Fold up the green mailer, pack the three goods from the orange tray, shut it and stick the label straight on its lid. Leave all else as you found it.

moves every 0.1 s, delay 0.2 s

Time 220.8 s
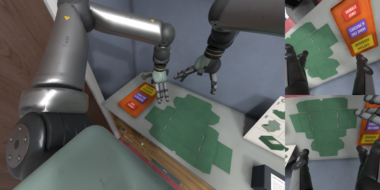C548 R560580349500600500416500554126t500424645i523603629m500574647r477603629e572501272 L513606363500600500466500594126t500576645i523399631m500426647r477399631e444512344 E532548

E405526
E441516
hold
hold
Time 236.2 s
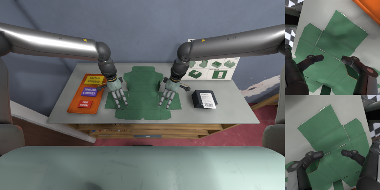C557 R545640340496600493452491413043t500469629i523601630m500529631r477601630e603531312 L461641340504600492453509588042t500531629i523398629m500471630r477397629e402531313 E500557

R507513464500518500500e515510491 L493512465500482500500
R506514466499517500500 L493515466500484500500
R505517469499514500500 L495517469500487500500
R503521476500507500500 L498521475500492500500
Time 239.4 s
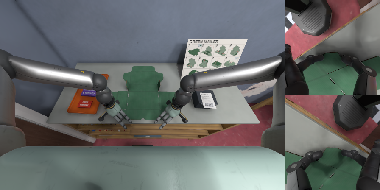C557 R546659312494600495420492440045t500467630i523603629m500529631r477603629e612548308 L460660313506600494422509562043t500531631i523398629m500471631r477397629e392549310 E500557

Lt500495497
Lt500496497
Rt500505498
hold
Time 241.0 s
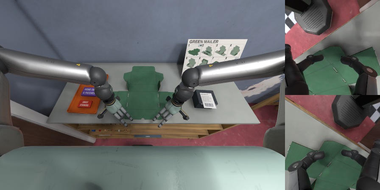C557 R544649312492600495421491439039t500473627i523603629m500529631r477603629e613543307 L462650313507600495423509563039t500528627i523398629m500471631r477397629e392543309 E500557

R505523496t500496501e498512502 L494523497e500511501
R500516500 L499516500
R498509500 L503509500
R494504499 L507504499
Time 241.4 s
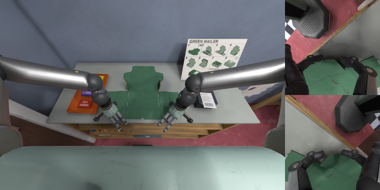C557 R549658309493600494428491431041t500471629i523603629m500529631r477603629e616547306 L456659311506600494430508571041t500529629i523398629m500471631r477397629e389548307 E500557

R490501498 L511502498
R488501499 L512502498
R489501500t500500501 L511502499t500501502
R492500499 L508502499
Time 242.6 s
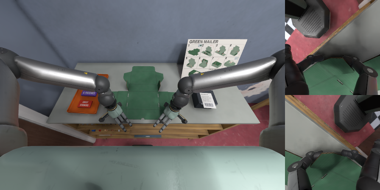C557 R542659309494600495429492430043t500469630i523603629m500529631r477603629e610549310 L463660311506600494431508572043t500532630i523398629m500471631r477397629e395550312 E500557

R489483497500490500500 L510483497500511500500
R488485497500488500500 L512485497500511500500
R487488497500487500500e486489508 L514488497500512500500t500498499
R486490498500486500500t500501499e481490509 L515491497500514500500
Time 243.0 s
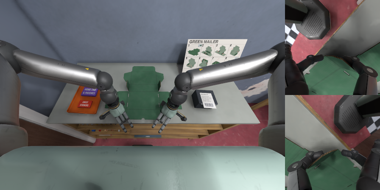C557 R538652309494600494439492422043t500469630i523603629m500529631r477603629e606545312 L467653310506600493441509581043t500532630i523398629m500471631r477397629e398546314 E500557

R485493497500485500500 L515493497500515500500t500499499
R483496497500485500500 L516495497500516500500t500499499e522494509
R484500497500484500500 L516500497500516501500t500499499e523497510
R484503498500484500500 L516504498500516500500e521499509
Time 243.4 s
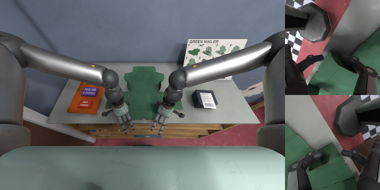C557 R531649308496600493457491410042t500469629i523603629m500529631r477603629e599541316 L474649309504600493460509591042t500531629i523398629m500471631r477397629e405543317 E500557

R485506499501484503500 L515506498500516497500e512505505
R487508498501484506500 L512508498500516494500e503508501
R490510498501484507500 L510510498501516493500
R491511498501485507500t500499500 L509511498501515493500
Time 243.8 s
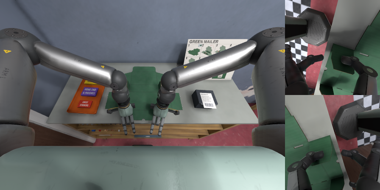C557 R525651307495600492480491402042t500470629i523603629m500529631r477603629e592542319 L480651308505600491483509598042t500530628i523398629m500471631r477397629e413543320 E500557

R492512499501490507500 L508513498501510493500
R493512499501495506500 L507512499501505493500t500501500
R494511500501498504500 L505511499
R496507499500501501500 L503507499500500499500
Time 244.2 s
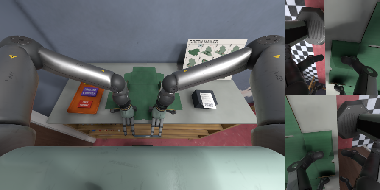C557 R521656307486599491499491400042t500469629i523603629m500529631r477603629e593547319 L484657308513599491502508600041t500530628i523398629m500471631r477397629e411547320 E500557

R502494499500504498500 L499494499499496503500t500501501
R508482499499508495500 L494482499499492505500
R510479499499512494500 L491479499499488506500
R510484499499514494500t500500501 L490484499499486506500t500501501
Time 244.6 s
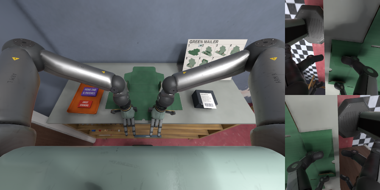C557 R520656307486599492496491400042t500469628i523603629m500529631r477603629e594549319 L485657308513599491499509600042t500531628i523398629m500471631r477397629e411549320 E500557

R510489499498514494500e498490500 L490489500499485506500
R510492500498515495500e499492499 L490492501499485505500
R510495501499515496500e502495499 L490495501499485504500t500499500e498494498
R510496501500516497500 L490496501500484503500
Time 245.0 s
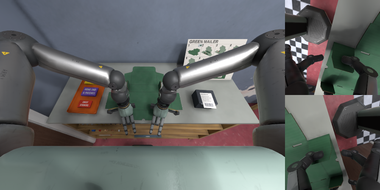C557 R525649307493599492475491404043t500469629i523603629m500529631r477603629e594543319 L480650308506599492478509597043t500531629i523398629m500471631r477397629e411544320 E500557

R510497501500516498500 L490497501500484502500
R509499500500516499500 L490499500500485501500
R509501501500516500500 L491501501500484500500
R509501502500517501500t500503500m500498500 L491501502500483499500t500497500m500502500
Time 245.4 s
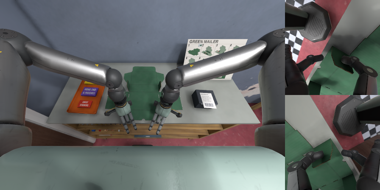C557 R529648308495600493452491413043t500469629i523603629m500529631r477603629e596541317 L476649309505600492455509589042t500531629i523398629m500471631r477397629e408542318 E500557

R506500505501520503500t500506500m500495500 L495500506502480497500t500494500m500505500
R501499508503523506500m500495500 L500499509505477494500m500505500
R499499509505525507500m500495500e518505489 L502498511506474492500m500505500
R499498509505526507500t500503500m500495500 L502498511506474492500t500497500m500505500
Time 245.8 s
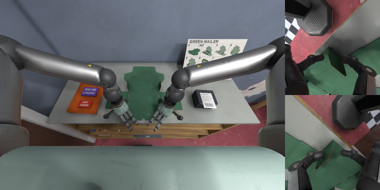C557 R532649310490599496430490430037t500472629i523603629m500526631r477603629e603543314 L473649311509599496432509573036t500528629i523398629m500474631r477397629e402544315 E500557

R499498509505526507500m500496500 L501498511506475492500m500504500e484504490
R499498509505526507500t500503500m500497500 L502499511506475492500t500497500
R499498509505526507500t500501500m500499500 L503499511506474492500t500501499m500501499
R498498509505526508500t500502498i500499501m500495498r500499501 L503499510506476493500t500498498i500502502m500506498r500501501
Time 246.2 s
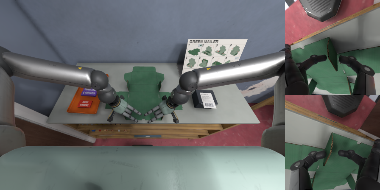C557 R531648315481598509409486461028t500475630i523603629m500521631r477603629e611546309 L474649317520597510411514543028t500524630i523398629m500479631r477397629e393547311 E500557

R498499508505525507500t500500499i500500499m500499500r500500499 L501498506504486496500t500500499i500499500m500501500r500501500
R498499508505524507500t500501499m500498499r500499500e502507498 L500499501502495498500t500499500m500501500
R499499505503514504500t500501500m500502501r500501499e499501500 Lt500498501m500498501r500499499
R500499501501504501500i500502498r500502498 Lt500498500r500498498
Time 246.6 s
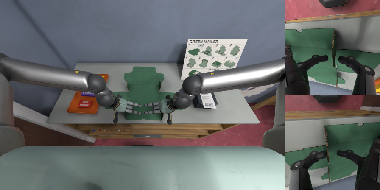C557 R530648319478594524403478497024t500477629i523601630m500518630r477601630e615550306 L475648321523595523403519517024t500523629i523397629m500482630r477399631e390550308 E500557

Ri500502498r500503498
Rt500501500r500504497 Lr500496496
R500499498500500500500r500503497 Lr500497497
Ri500502498r500501499 Lr500497498
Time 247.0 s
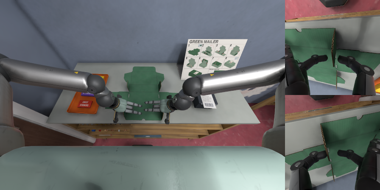C557 R530648321478593528403475505025t500478629i523599633m500520631r477601631e615550306 L475648321523594523403520517024t500522629i523397629m500481631r477401633e390550308 E500557

Rr500501499
Ri500505496 L501500500r500496496
Lr500498498
hold
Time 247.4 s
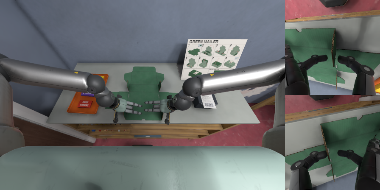C557 R530648320477593528403475505024t500478629i523597634m500520631r477601631e615550306 L475648321523594523403520517023t500522629i523397629m500480631r477399631e390550308 E500557

hold
R502500497m500499500r500501499 L502499496i500501501m500501500
R503500495t500503499i500501499m500495498 L503499495t500497499i500502502m500506498r500501501
R503499495t500501500m500499500 L503499496t500499500i500501500m500501500r500499500
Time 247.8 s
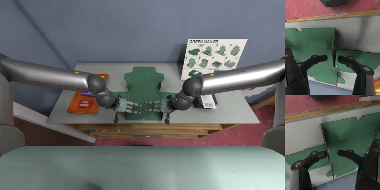C557 R531648320477593528403475505024t500478629i523601630m500520631r477601630e615550306 L475649321523594523403520517023t500522629i523397629m500481631r477398629e390551308 E500557

Rt500504500m500496500r500502498 Lt500496500m500504500
Rt500504501i500502498m500496501 Lt500496501m500504501
hold
Rt500504500m500495500 Lt500496500m500505500
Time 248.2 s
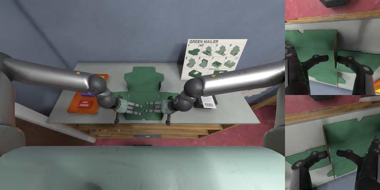C557 R531648319477593528403475505019t500480629i523601631m500516630r477600631e616550305 L476648320523594523403520517018t500519629i523401632m500484630r477397629e391551309 E500557

Rt500504500m500495500 Lt500496500m500505500
Rt500504500m500495500 Lt500496500m500505500
Rt500504500m500495500 Lt500496500m500505500
Rt500504499m500495500 Lt500495500m500505500
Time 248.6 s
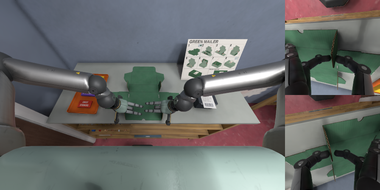C557 R531648319478593528403475505009t500485629i523601631m500511631r477600631e616550305 L476648320523594523403520517008t500515629i523402633m500490631r477398630e391551309 E500557

Rt500505499m500495500 Lt500495499m500504500
Rt500501499m500498499 Lt500497498m500505497r500499499
Rt500508494i500500499m500488491r500500499 Lt500491493i500498498m500515489r500502501
Rt500514489i500497502m500479482r500497502 Lt500485488i500501501m500524480r500505504
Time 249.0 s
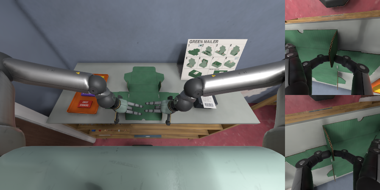C557 R532648319478593528403475505002t500488630i523601631m500507631r477600631e616550305 L476648320523594523403520517001t500512630i523402633m500493632r477398630e391551309 E500557

Rt500517487i500494505m500475478r500495504 Lt500483487i500504503m500526478r500507505
Ri500495504m500475480r500495504 Lt500482487i500505504m500527478r500505504
Rt500517488i500496503m500475480r500496503 Li500505504r500503502
Ri500496502 Li500505504r500502501
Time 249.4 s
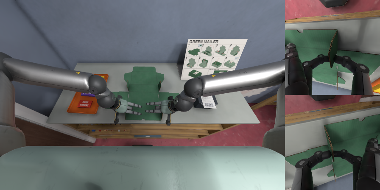C557 R532648319478594528403476505000t500488628i523594637m500505629r477593637e616550305 L476649320523595523403519517000t500511629i523405636m500494630r477408638e391551309 E500557

R498499500i500497502r500498501
R498499500500501501500i500497502r500498501 Lr500504502
R498500501498501501500i500495503 L502500500498501499500r500505503
R498501503496501501500i500496502r500496502 L502501502495501499500r500506503
